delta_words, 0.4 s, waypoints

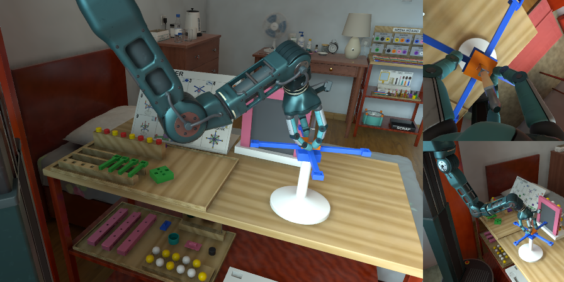R 267 347 752, 37 92 -9, -11 -6 -99, 41, tips 0 -70 152, 6 4 153, -8 5 154. Base. Camera 1340, 1 42 91, 100 -3 0

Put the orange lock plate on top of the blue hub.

R down 1 away 2 tipaway 0 open 8t500494500i503500500m497500501 B500500500
